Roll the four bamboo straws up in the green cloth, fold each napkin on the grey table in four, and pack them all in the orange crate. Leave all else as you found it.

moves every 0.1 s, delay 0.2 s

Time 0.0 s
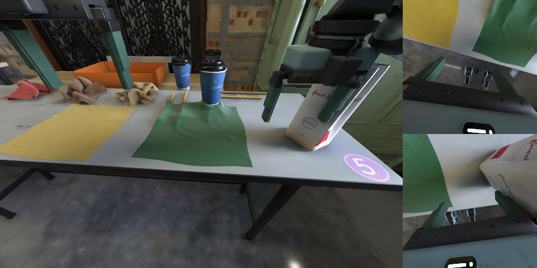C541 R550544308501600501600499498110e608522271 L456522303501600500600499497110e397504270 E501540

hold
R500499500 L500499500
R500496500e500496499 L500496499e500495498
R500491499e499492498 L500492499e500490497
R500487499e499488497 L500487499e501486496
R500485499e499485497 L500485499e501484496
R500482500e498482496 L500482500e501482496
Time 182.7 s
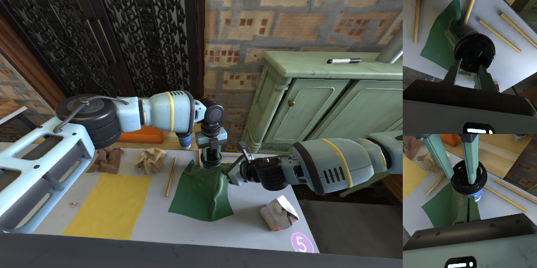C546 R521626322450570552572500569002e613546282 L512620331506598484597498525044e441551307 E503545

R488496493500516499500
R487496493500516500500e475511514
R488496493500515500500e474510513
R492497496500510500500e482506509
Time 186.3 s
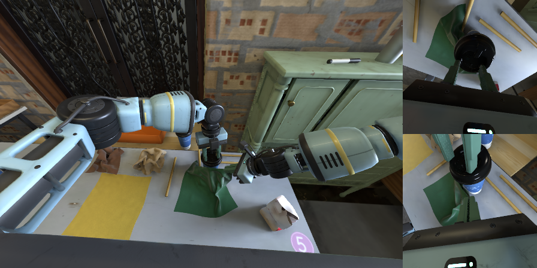C546 R526631320443576533551501586002e610536284 L512620331506598483597498526044e441551307 E503545

hold
hold
hold
hold
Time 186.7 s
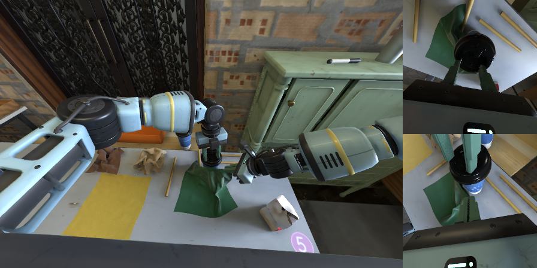C546 R526631320443576533551501586002e610536284 L512620331506598483597498525044e441551307 E503545

hold
hold
hold
hold
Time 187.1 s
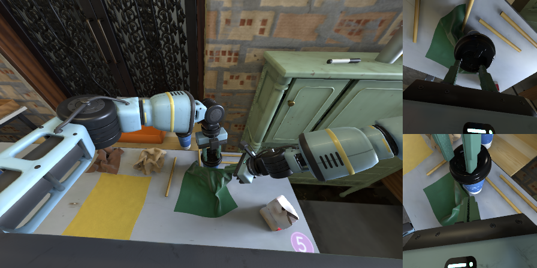C546 R526631320443576533551501586002e610536284 L512620331506598484597498525044e441551307 E503545

hold
hold
hold
hold
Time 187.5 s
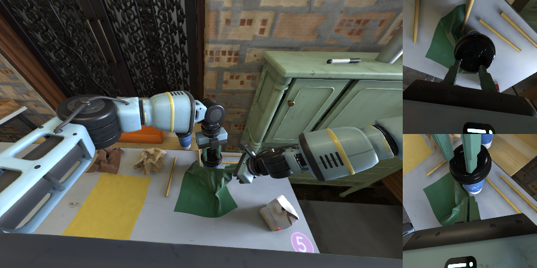C546 R526631320443576533551501586002e610536283 L512620331506598484597498525044e441551307 E503545

hold
hold
R499503499
R492504497
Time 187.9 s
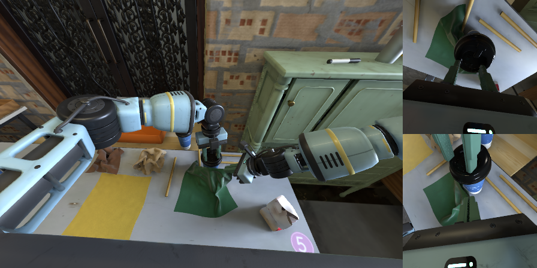C546 R526631320443576533551501586002e610536283 L512620331506598484597498525044e441551307 E503545

R488504496
R487503496
R492502498 L495510500
L495507500
